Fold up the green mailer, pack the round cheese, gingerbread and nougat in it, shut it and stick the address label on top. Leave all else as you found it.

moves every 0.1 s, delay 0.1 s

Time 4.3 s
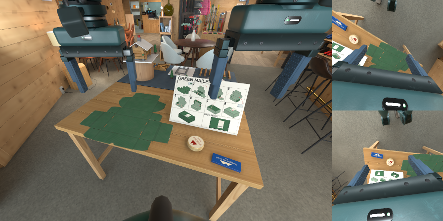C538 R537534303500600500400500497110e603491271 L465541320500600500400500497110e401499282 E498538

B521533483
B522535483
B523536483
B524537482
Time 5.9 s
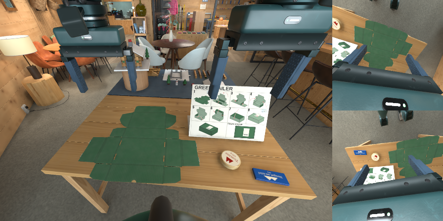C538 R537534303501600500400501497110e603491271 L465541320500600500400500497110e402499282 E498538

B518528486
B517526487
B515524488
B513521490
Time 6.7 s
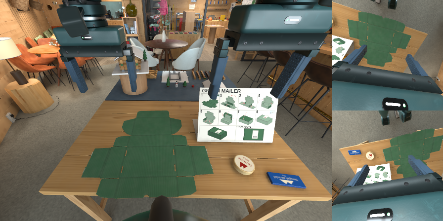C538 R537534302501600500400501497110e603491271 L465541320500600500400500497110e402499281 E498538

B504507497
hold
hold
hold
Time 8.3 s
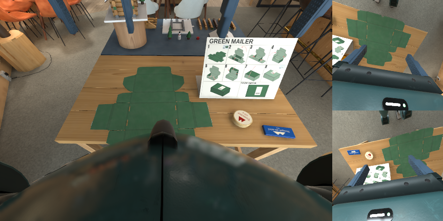C556 R538528305501600500400501498110e604485273 L466535324500600500400500498110e402493286 E499556

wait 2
E500498
E500484
E500461
E500440
E501436
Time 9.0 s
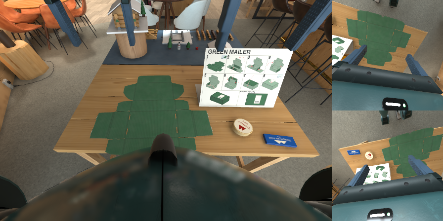C549 R538530304501600500400501498110e604487271 L466537322500600500400500498110e402495284 E499548

E501453
hold
hold
hold
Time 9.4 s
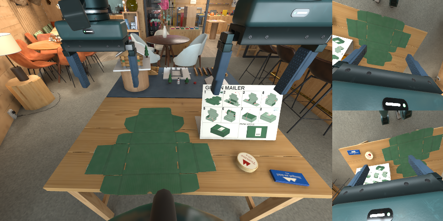C539 R538534302501600500400501498110e604491270 L466541320500600500400500498110e402498283 E499539

hold
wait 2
R487507495493511511460 L509507496494489488460
R474514490485522522460 L517512492487477476460
R470512490480527525460 L519511492483472473460
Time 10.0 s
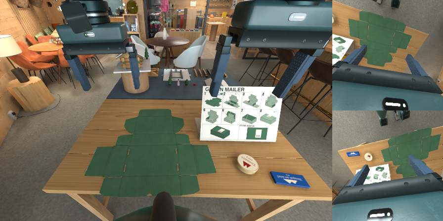C539 R534536301489599494401490510104e607494271 L469543319512599495402511487106e398503283 E499539

R471506491478529525460e517519500 L519505493481471474460e476522493
R472501493476530524460e516518498 L519499495479470474460e477521491
R474496496474530522460e515519498 L517495498478470475460
R476492501471530520460e514519498 L513491503476470476460
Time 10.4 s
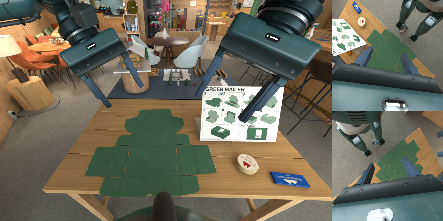C539 R521538297449583476424469557068e613502271 L477544317554582482428535440070e388513280 E499539

R478489505469530519467e513518498 L510488507474471477460
R482487510468529518500e512518498 L508486511472471478500
R485486515466529517500e511517497 L504485514470471478500
R489487520464529516500e510516497 L499485519469472479500
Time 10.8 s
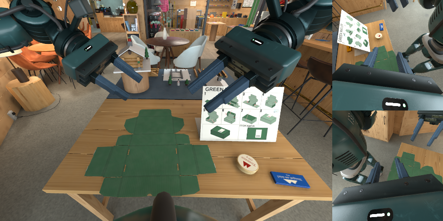C539 R512533299418551474465491593032e619510270 L482539320585551487474519405043e380521274 E499539

R492488524463527515500e509514497 L495486523468473479500
R496491527463526514500 L492488525467473479500
R499494531461526513500 L488490528466474479500
R502498533461525513500 L484494530466475479500
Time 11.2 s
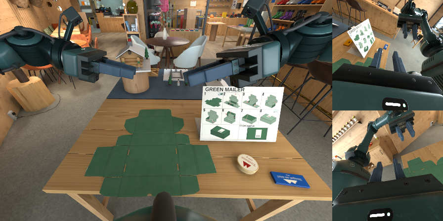C539 R509529310403521492502542591030e622516268 L479533330598520509514471405030e375528269 E499539

R505503535460524513500 L480499532465476479500
R507509536460523512500e503509500 L477504531465477479500
R509515536459522512500e503507500 L475508531464477479500
R511521533459522511500e501506501 L473514529464478479500
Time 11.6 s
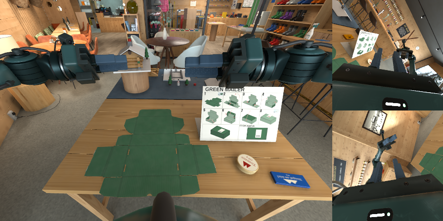C539 R511531326402506520515588545030e623520268 L470533344592502539525421444030e372532264 E499539

R513527532459522511500e501507502 L472520528464478478500
R513531529460521511500 L472526524465479479500
R513537525459521510500 L472532521464479479500
R513541520459521509500 L473536517464479480500
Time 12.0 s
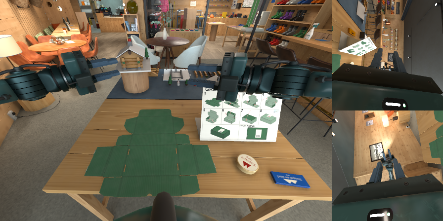C539 R516543339412512546503598480030e624524270 L458543356575504566504400501030e370535260 E499539

R513545515459521508500 L474541512464479480500
R512548509460521508500 L477545506465478481500
R511550504460522507500 L479549501465478481500
R511550499461522506500 L482550495465479482500
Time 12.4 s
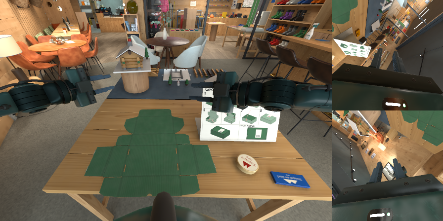C539 R522563345426535558477567429030e623529273 L447561360555525580467419548030e369537259 E499539

R510550493462523505500 L483552489465479484500
R510548488464523503500 L486551482466479486500
R510548484464524502500e492502513 L489552476465478486500
R509546480465525501500e491501514 L491549471465477488500
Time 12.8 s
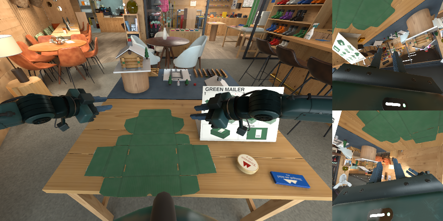C539 R527585342443563552446518418030e621532278 L440584354539555574432462563030e369539259 E499539

R509544476467525500500e490502514 L493548465466477490500
R509541472469526498500 L495544459467478493500
R510537469470526495500 L496540455466478495500
R510533466471526493500 L497535451466478497500
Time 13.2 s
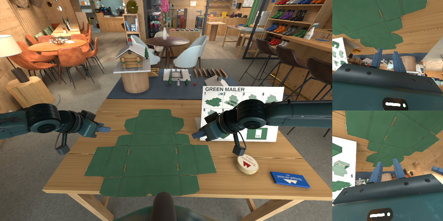C539 R530604330461586534418484445030e617533284 L437604338526583549410502544030e370540261 E499539

R510530464472526492500 L498531446467478499500
R509526461474526490500e484500517 L498525443468478502500
R509526462477524489500 L498523446470481504500
R505541477486514492500 L500538466481489503500
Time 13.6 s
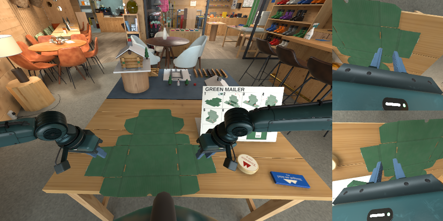C539 R534616314481598507402482489030e611535291 L436617314516598511401515506030e371541264 E499539

R501555493 L501554489493496501500
R499542500e490521511 L501543500e508512515
R499521500500500500500e494509505 L500522501e505504509
R500507500e498502502 L500506501
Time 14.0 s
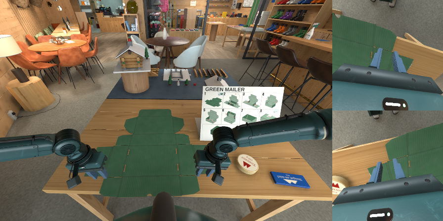C539 R535635310486599499401486498030e606543295 L436635308514599500401514498030e374546269 E499539

L500501500
hold
hold
R493513496 L496515497
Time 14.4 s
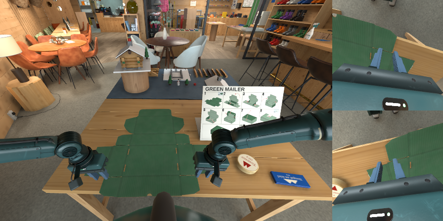C539 R535636310486599500401486498030e606543296 L436635308514599500401514498030e374546270 E499539

R488525493501500501500 L493528493500501500500
R491523495 L495526495
R497513499 L498515499
R500510500 L500510500
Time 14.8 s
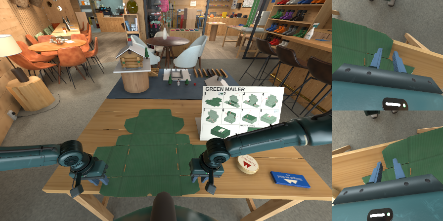C539 R532644308486599500401486498030e602549298 L434645306514599500401514499030e375550270 E499539

R500510500 L500510500
R500510501 L500509500
R500508500 L500508500
R500505500 L500508500
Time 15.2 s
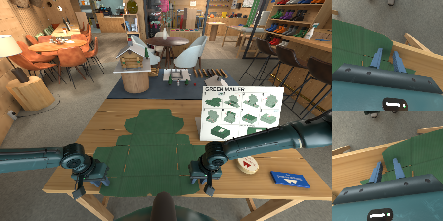C539 R531648309485599500401485498030e601552299 L434648307514599500401514499030e375551272 E499539

hold
hold
R492503500 L507506500
R486503500 L514504500500500499500
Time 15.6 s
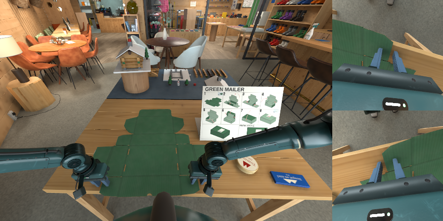C539 R531648309487599500401487498032e600552300 L434648307512599500401512499032e376551273 E499539

R485502500 L514502500
R492500501500500501500 L509500500
R494495500500500499500e493495505 L508496500500500500500
R493489500500500496500e489490508 L509490500500500504500
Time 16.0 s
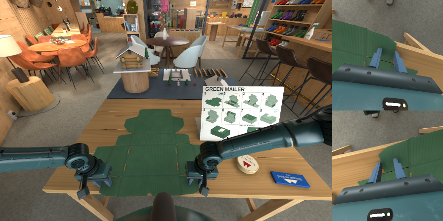C539 R529648308490600500400490499033e597551301 L436647306509600500400509498033e377551274 E499539

R491483500501500488500e472488516 L511483500500501512500
R488479500501500479500e452486524 L513480500499501521500e528492538
R485479500500500473500 L516480500500501526500e545494550
R485481500500500475500 L516482501500501525500
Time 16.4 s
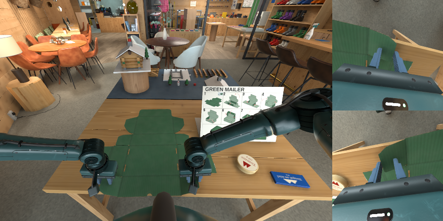C539 R527640308522598500402522499032e578546310 L439640306478597499403478498033e389549289 E499539

R495485500501500496500 L505486500500500504500
R510489501500500517468 L491490500500500483468
R528496500500500523500 L473496499501500477500
R537503500500499520500 L463502499501500480500
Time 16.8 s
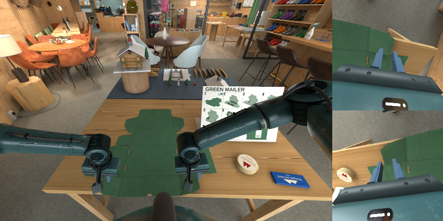C539 R531636308511599500401511499019e589543306 L435636306488599500401488498016e380546280 E499539

R529505499500499512500 L471504499500500487500
R515503500500500506500 L484503500500500494500
R505501501
R502501500 L498501500
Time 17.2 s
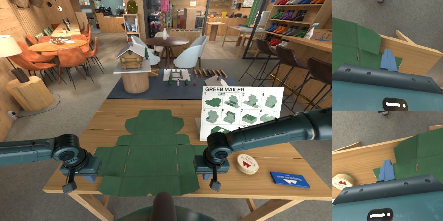C539 R539637308499600501400499498000e603544298 L427637306500600500400500498000e373546268 E499539

L500500500500500500500
L500500500
R500503500 L500503500500500499500
R498518501499500503500e498509501 L502518500500500496500
R496532501499500507500e499516500 L504531500500500493500
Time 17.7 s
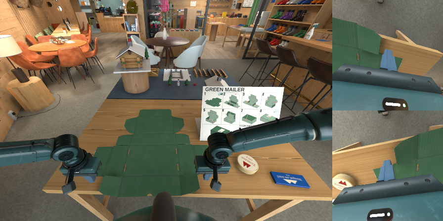C539 R539638308499600501400499498000e603545298 L427638306502600500400502498000e373547268 E499539

R494527500500500507500e501517498 L506526500500500493500
R493513500500500505500e500510499 L508513500501500495500
R490503500500500504500 L511504500501500496500
R488499499500500503500 L512499500500500497500
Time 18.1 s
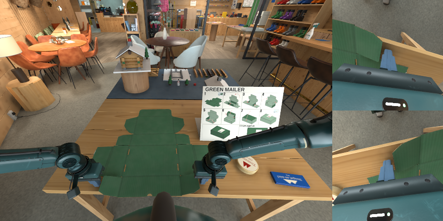C539 R536648308490600499400490498000e602550298 L430647306510599500401510498000e374550269 E499539

R488494500 L511494501e503497506
R487490500 L513490500e503494507
R484485500 L516485500e503495506
R481482500 L519483500
